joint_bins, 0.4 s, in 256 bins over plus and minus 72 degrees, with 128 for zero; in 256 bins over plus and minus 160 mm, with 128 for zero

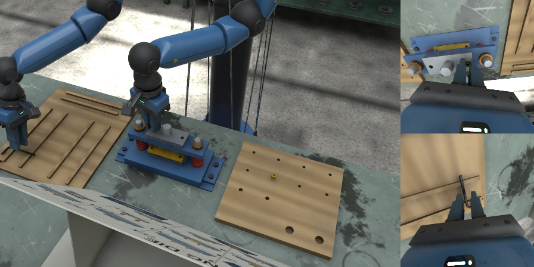R joints 35 29 55 10 -65 60, 582 -519 33, 34 -4 -94, 93 -13 34, 20. L joints -40 31 69 0 -99 -166, 495 -128 118, 1 -1 -100, -43 -90 0, 12. Torso joints 825. Base. Camera 1112 138 842, -64 -14 -75, -22 98 1

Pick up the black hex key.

128 131 116 129 137 126 0 128 128 132 128 124 128 74 128 128 128 128
